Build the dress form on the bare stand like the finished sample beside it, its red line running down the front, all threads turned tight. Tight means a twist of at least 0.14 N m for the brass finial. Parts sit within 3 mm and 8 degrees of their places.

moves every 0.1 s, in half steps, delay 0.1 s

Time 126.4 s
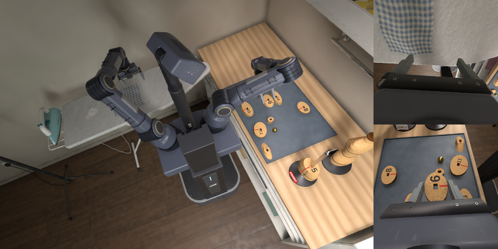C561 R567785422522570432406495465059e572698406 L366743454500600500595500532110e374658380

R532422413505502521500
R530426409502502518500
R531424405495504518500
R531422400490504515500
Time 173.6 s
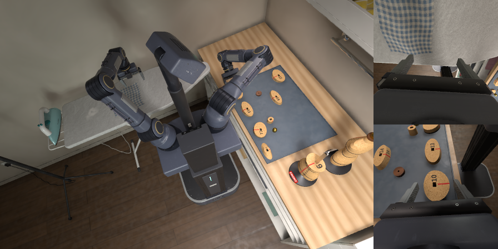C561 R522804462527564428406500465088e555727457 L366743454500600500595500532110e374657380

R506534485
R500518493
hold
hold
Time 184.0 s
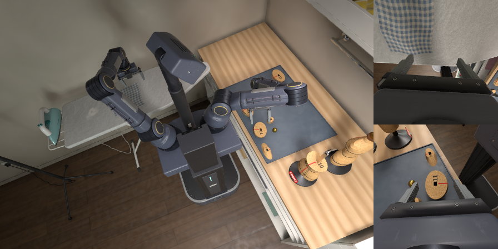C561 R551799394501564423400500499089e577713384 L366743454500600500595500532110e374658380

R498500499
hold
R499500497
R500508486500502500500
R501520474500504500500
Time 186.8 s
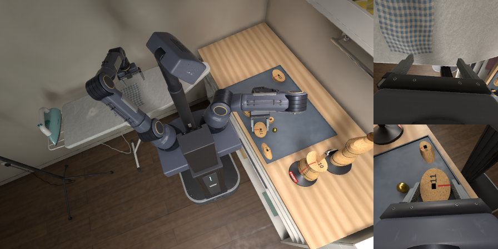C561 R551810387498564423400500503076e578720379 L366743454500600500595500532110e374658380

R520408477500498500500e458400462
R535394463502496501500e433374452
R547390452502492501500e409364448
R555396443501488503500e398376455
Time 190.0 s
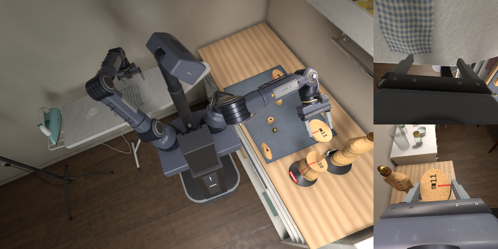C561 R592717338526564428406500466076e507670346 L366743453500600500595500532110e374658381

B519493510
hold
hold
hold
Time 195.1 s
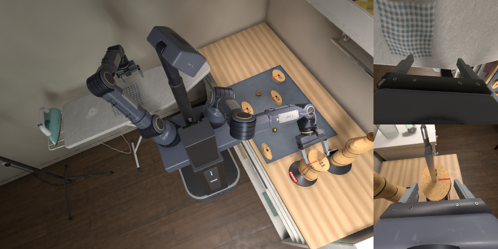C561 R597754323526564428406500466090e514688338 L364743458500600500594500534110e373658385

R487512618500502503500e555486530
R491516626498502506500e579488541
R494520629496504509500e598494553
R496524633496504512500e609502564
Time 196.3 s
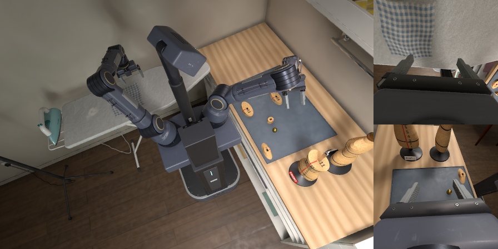C561 R594769403508563423405481474085e562685387 L364743459500600500594500534110e373658385

R502532632504500501500e541552594
R502532632504498498500e532550599
R502532627505498493500e523550598
R503532630504496491500e517558596
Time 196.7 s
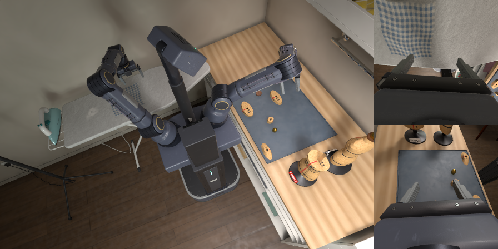C561 R595775430508565424405481474085e570695408 L364743459500600500594500534110e373658385

R501536629505494489500
R501538629505492486500
R501540626503492482500
R499542625503492482500
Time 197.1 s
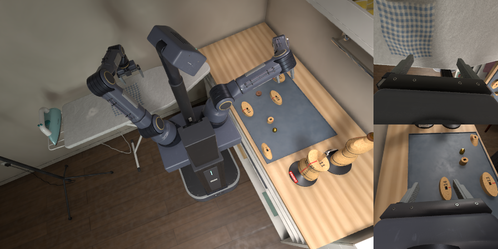C561 R596783458516566426405490471085e573709429 L364743459500600500594500534110e373658385

R498546619502494487500
R496548615503494490500
R496546598
R499542578501498496500
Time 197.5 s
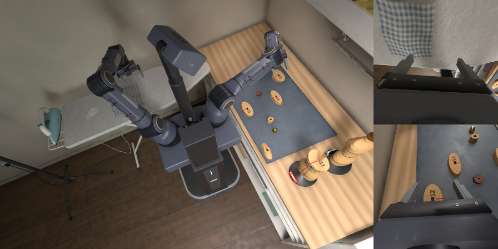C561 R595793483525564428406499467085e566725452 L364743459500600500594500534110e373658385

R499530549
R499520529501498498500
R502508511
hold
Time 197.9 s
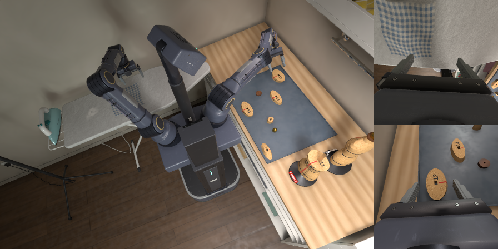C561 R595799493525564428406500467085e556737465 L364743459500600500594500534110e373658385

R501498498
hold
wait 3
R499496494
hold
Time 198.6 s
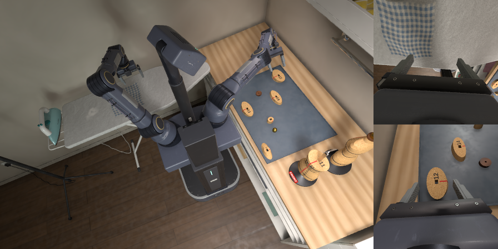C561 R595799494526564428406500466085e556738465 L364743459500600500594500534110e373658385

hold
hold
R502508487
R506520475
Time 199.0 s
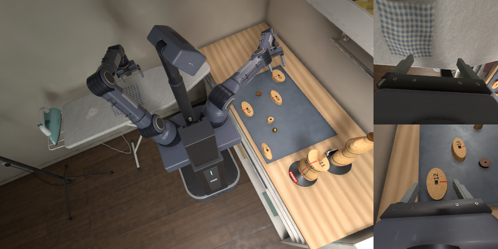C561 R595799493526564428406500466085e556737465 L364743459500600500594500534110e373658385

R508534464500498500500
R508542464
R507542473
R503532485
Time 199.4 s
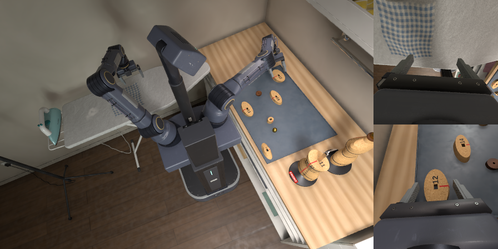C561 R597807487527564428406500466085e561738460 L364743459500600500594500534110e373658385

R500518493
R498504496
hold
R498496499500500500482
hold
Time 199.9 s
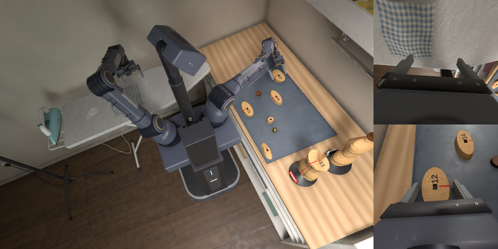C561 R597811486527564428406500466085e561741459 L364743459500600500594500534110e373658385

hold
hold
hold
hold
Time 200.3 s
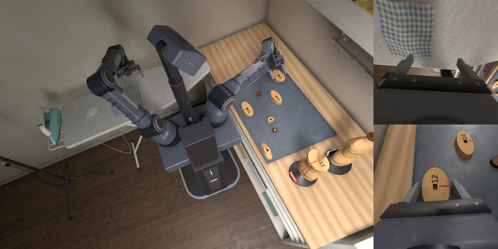C561 R597811486527564428406500466072e561741460 L364743459500600500594500534110e373658385

R500500497
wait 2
R499480494
R499456487
R503428468503500500500
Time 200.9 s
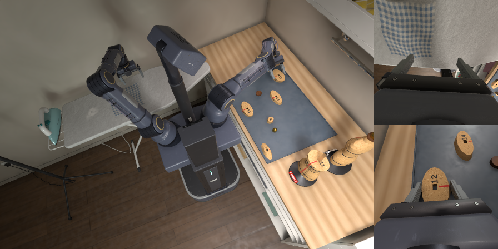C561 R597810486527564428406500465070e561740459 L364743459500600500594500534110e373658385

R504416446506500502500
R507408421514502505500
R506414406521504508500
R506422396529506511500
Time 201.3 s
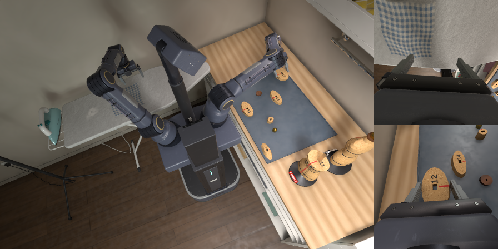C561 R598794476526568431406501465070e570723445 L364743459500600500594500534110e373658385

R502428391535506513500
R500432387536504516500
R499436388530502517500e468408352
R499436388523500516500
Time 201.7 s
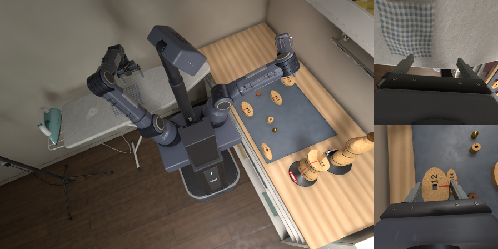C561 R599779454518584448405501468070e572699414 L364743459500600500594500534110e373658385

R497436384516498516500
R495434380508496513500
R493434379500496510500
R493434379491494509500e432450437
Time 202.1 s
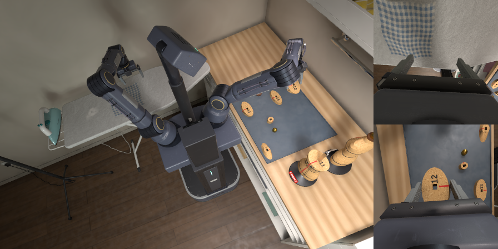C561 R599765430509591459406495466070e560682390 L364743459500600500594500534110e373658385

R492434377487494505500e431456446
R491434378481496499500e429458459
R490432377476496495500e426460466
R490430380474498491500e424464468
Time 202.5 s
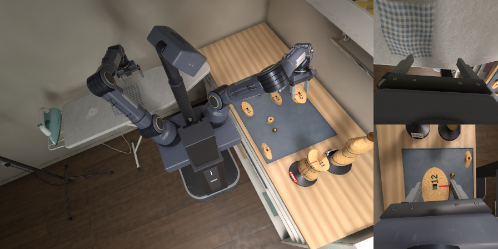C561 R597752405509588453408489463070e544672378 L364743458500600500594500534110e373658385

R489430384475500487500e426472466
R486428382476502483500e420478460
R484426378476502478500e415484454
R483426380479502478500e413494450
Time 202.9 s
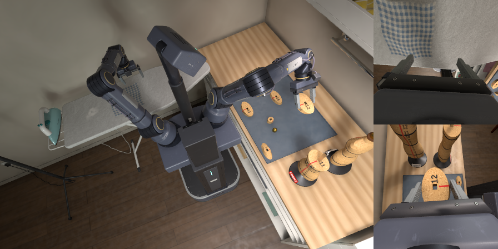C561 R595737381516577438407491464070e528666370 L364743458500600500594500534110e373658385

R481428383482502480500e416502449
R481436393488502486500e422510454
R483444404491502491500e434512462
R487460429
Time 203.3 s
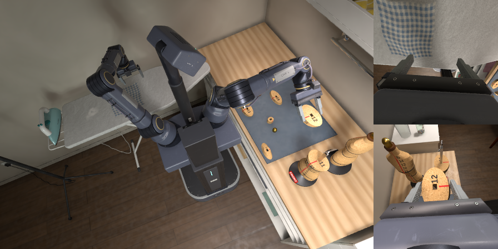C561 R591722356526566429406499465070e510667359 L364743458500600500594500534110e373658385

R491474451
R496488475
R499496492
hold
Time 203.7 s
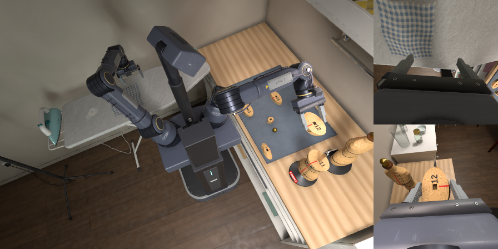C561 R589716345526564428406500466070e503668355 L364743458500600500594500534110e373658385

R500500500
hold
hold
hold
R502502501
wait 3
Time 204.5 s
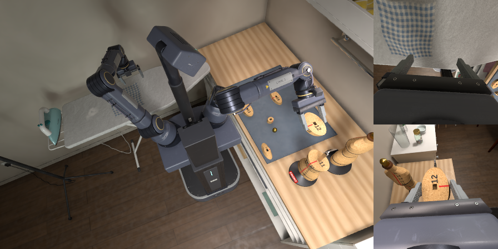C561 R589716345526564428406500466070e503668355 L364743458500600500594500534110e373658385

R505500479
R514502456
R525502427e503520475
R531504409e508526469
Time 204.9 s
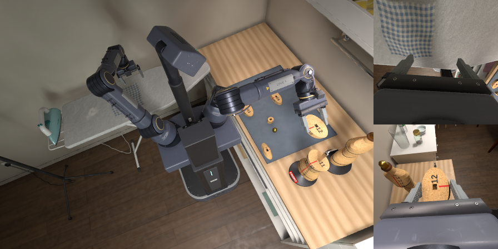C561 R591717341526564428406500466070e503669354 L364743458500600500594500534110e373658385

R533508403e510528468
R530510411e513526472
R521516436
R512522462
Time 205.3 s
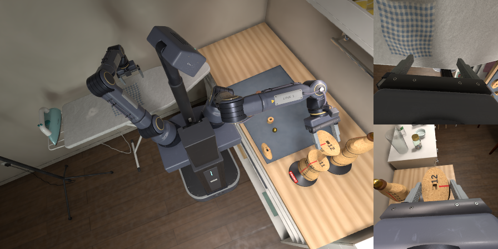C561 R597718322526565428406500466070e506674348 L364743458500600500594500534110e373658385

R506524485
R502526497
R500528500
R500530500
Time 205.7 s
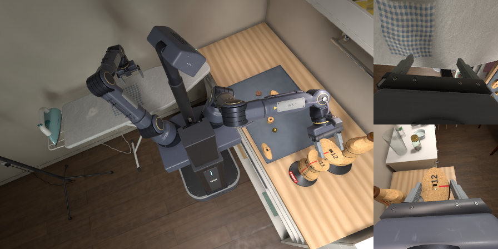C561 R599723317526564428406500466070e507677346 L364743458500600500594500534110e373658385

R500528500
R499532502
R499550502e509518484
R501572498e515526479
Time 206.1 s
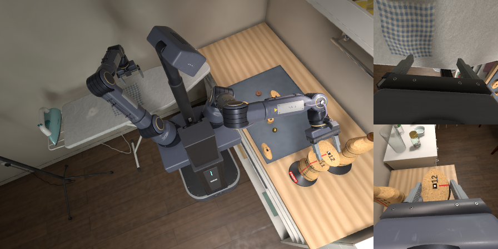C561 R599730317526564428406500466070e508678345 L364743458500600500594500534110e373658385

R502582497e518530478
R501576498e518528481
R501560498
R501536498500500500515
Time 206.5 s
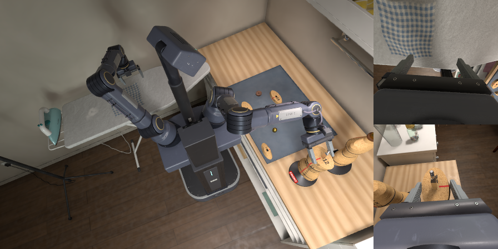C561 R599745317526564428406500466070e512684340 L364743458500600500594500534110e373658385

R501516498
R501506498
hold
hold
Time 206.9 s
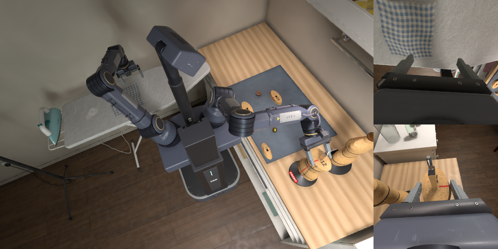C561 R599750317526564428406500466077e513686339 L364743458500600500594500534110e373658385

hold
hold
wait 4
R499498502
hold
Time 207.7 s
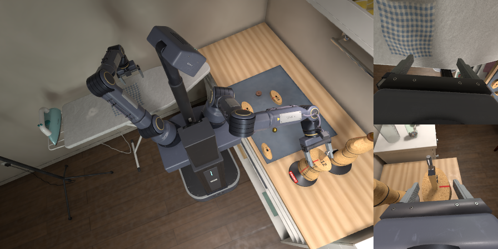C561 R599750317526564428406500466085e513686339 L364743458500600500594500534110e373658385

hold
hold
R490496520
R483494544500500500492
R471496575e500480517
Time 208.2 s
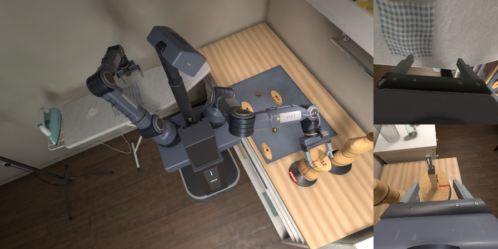C561 R598750318526564428406500466085e513685340 L364743458500600500594500534110e373658385

R461498595498500503500e508476523
R448504613495500511500e523468536
R443510621490500517500e544464549
R439518623487498525500e567468558
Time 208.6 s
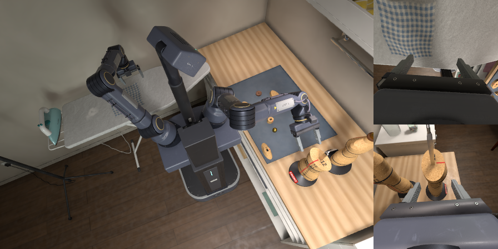C561 R590750337525564427406497465077e515679345 L364743458500600500594500534110e373658385

R434524623486500530500e583476567
R432530619488502531500
R433534617493504527500e585476601
R432538616496506519500e580482604
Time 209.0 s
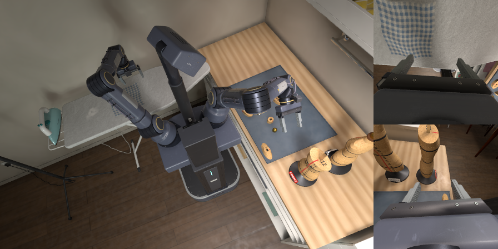C561 R577755363513560421409476466077e530674359 L364743458500600500594500534110e373658385

R430542615499506512500e580504594
R431550613505506503500e582524581
R434552610508506496500e583536579
R438554603508506489500e581548583
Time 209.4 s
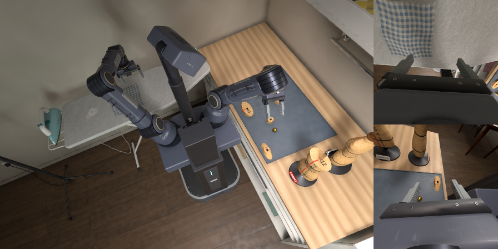C561 R563764387506560420410468470077e547674379 L364743458500600500594500534110e373658385

R441558600509502484500e581560590
R442562594510500480500
R446564589510498475500
R448566586510496475500
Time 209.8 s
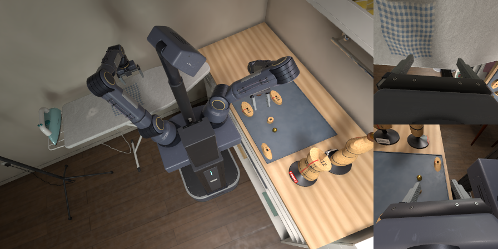C561 R551776407512563423407480469077e564686398 L364743458500600500594500534110e373658385

R447572588510494475500
R450572580506496482500
R453572572505496486500
R466556552
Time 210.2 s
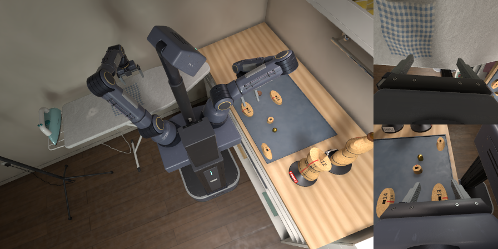C561 R540791425525564427406497466077e573707426 L364743459500600500594500534110e373658385

R477540533
R488520513
R496506502
hold
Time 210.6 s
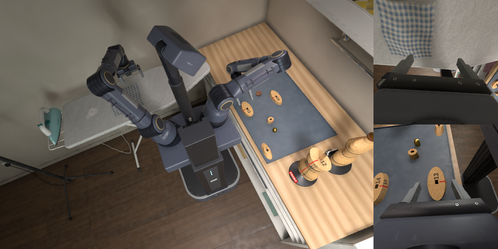C561 R535800434527564428406500465077e572719438 L364743459500600500594500534110e373658385

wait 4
R500498497
hold
hold
R503508485
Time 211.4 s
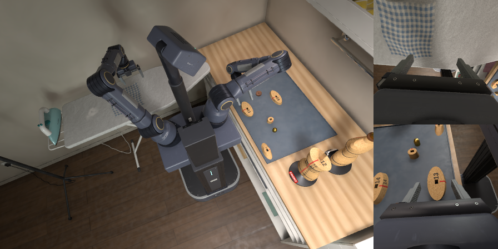C561 R535800433527564428406500465077e572719438 L364743459500600500594500534110e373658385

R509520474
R512534467500502500500
R512542467
R507540473
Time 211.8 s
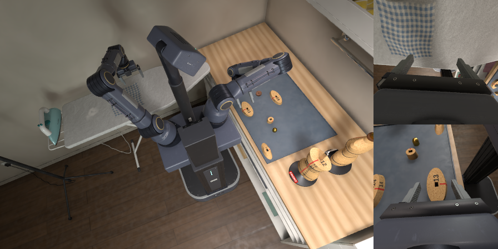C561 R536804429527564428406500465077e574721436 L364743459500600500594500534110e373658385

R503532485
R500518493
R500506497
hold
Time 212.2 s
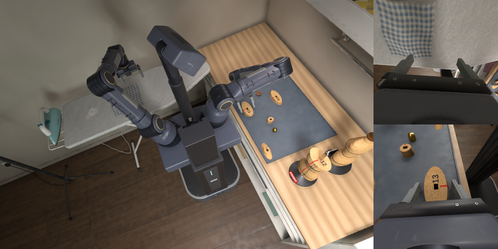C561 R537811426527564428406500465077e575727435 L364743459500600500594500534110e373658385

R501500498500500500481
hold
hold
R498498499
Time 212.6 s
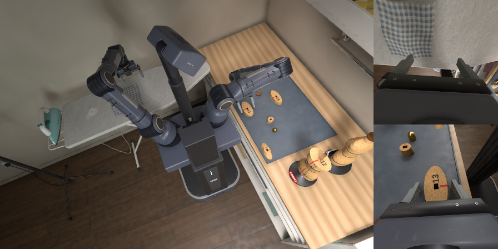C561 R538811426527564428406500465077e575727435 L364743459500600500594500534110e373658385

hold
hold
hold
R500500497503502500495
hold
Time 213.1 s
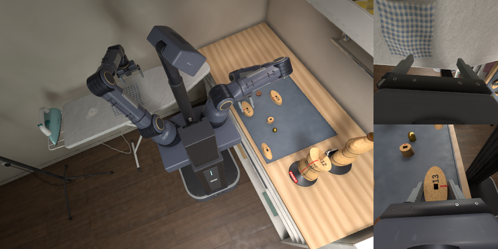C561 R537811426527564428406500465063e575727435 L364743459500600500594500534110e373658385

hold
hold
R502482497
R507458493
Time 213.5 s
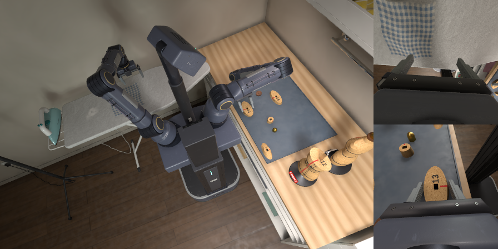C561 R537811426526564428406500466063e575726434 L364743459500600500594500534110e373658385

R520432482
R535414468499500502500
R552408451501504506500
R563412439501506508500
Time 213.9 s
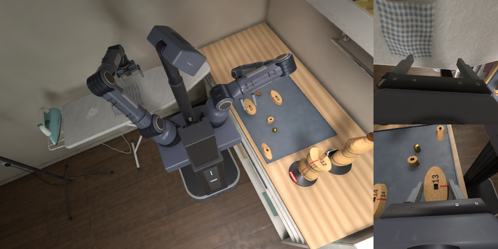C561 R542798423526565428406500466063e575712426 L364743459500600500594500534110e373658385

R566418432503508510500
R561426433502508511500
R557430430498508513500
R558432429495508514500e418420432
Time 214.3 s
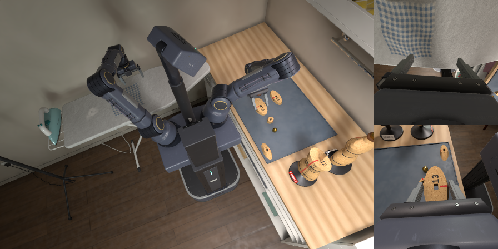C561 R555781410517568429404494471063e563684401 L364743458500600500594500534110e373658385

R558426423492508514500e419434445
R558420416491508516500
R555418414491506513500
R550416413490502507500e427458475
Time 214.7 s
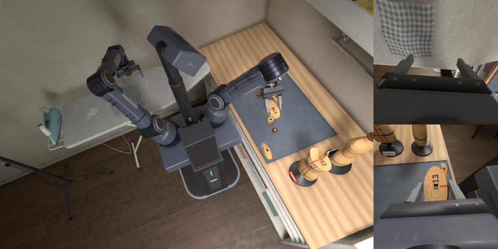C561 R567766395505566425404482477063e546669389 L364743458500600500594500534110e373658385

R545416414492498501500e430468467
R541416416495496497500e430480450
R538416416501492488500e423492425
R537410414504488481500e414504407
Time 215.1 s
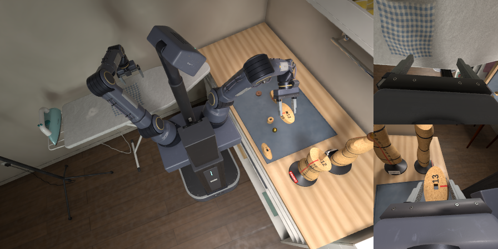C561 R577749377504563422405479478063e530662381 L364743459500600500594500534110e373658385

R534406411505486476500e408516402
R531406412506486475500e408526409
R528412417507490480500
R523422423505494486500
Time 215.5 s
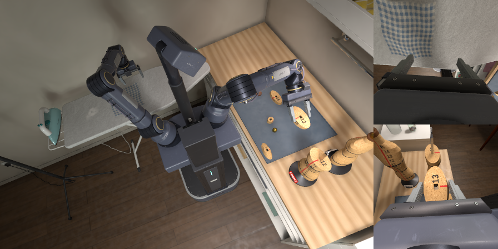C561 R584729360520564426405494468063e512665362 L364743458500600500594500534110e373658385

R516446443
R511468461
R507484480
R503494492
